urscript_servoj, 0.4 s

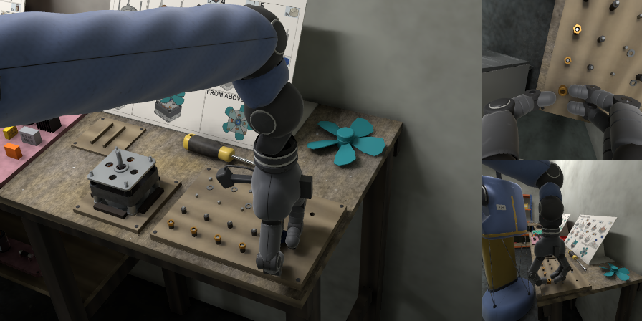R joints 110 27 -124 90 -66 18 81, 854 -192 13, -1 -1 -100, 34 94 -1, 18, tips 0 -21 159, 15 20 160, -15 20 160. Torso joints 576. Camera 787 -917 766, 2 79 -62, 99 -9 -7
servoj([1.9264, 0.4764, -2.1675, 1.5652, -1.1592, 0.3133, 1.4068])
rq_move(224)
set_thumb([0.000, -0.021, 0.159])
set_index([0.015, 0.020, 0.160])
set_middle([-0.015, 0.020, 0.160])
set_torso([0.576])

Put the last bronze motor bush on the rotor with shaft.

rq_move(249)
set_thumb([0.000, -0.014, 0.159])
set_index([0.015, 0.012, 0.160])
set_middle([-0.015, 0.012, 0.160])
